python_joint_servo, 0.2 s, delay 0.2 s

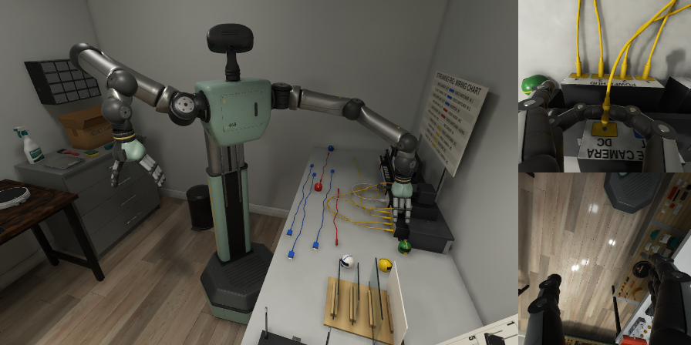R joints 31 130 -26 136 -72 31 56, 268 -471 366, 0 0 -100, 42 91 0, 126, tips 0 -75 145, 23 74 147, 0 74 147, -23 74 147. L joints 80 48 -99 54 -67 0 46, 624 499 93, 11 7 -99, -62 78 -1, 5, tips 0 14 128, 23 -78 145, 0 -9 128, -23 -76 146. Torso joints 817. Base. Camera 1086 -478 764, -77 44 -46, 51 86 -2
right.servo_j([0.546, 2.266, -0.460, 2.373, -1.252, 0.533, 0.979])
right.gripper.move(0.126)
right.move_thumb(0.000, -0.075, 0.145)
right.move_index(0.023, 0.074, 0.147)
right.move_middle(0.000, 0.074, 0.147)
right.move_ring(-0.023, 0.074, 0.147)
left.servo_j([1.396, 0.839, -1.734, 0.935, -1.165, -0.003, 0.796])
left.gripper.move(0.005)
left.move_thumb(0.000, 0.014, 0.128)
left.move_index(0.023, -0.078, 0.145)
left.move_middle(0.000, -0.009, 0.128)
left.move_ring(-0.023, -0.076, 0.146)
torso.move(0.817)
base.move(0.000, 0.000, 0.000)

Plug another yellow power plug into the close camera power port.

right.servo_j([0.544, 2.266, -0.456, 2.374, -1.252, 0.534, 0.982])
left.servo_j([1.391, 0.902, -1.718, 1.076, -1.097, -0.150, 0.907])
left.gripper.move(0.000)
left.move_thumb(0.000, 0.008, 0.125)
left.move_index(0.023, -0.077, 0.145)
left.move_middle(0.000, -0.001, 0.125)
left.move_ring(-0.023, -0.078, 0.146)
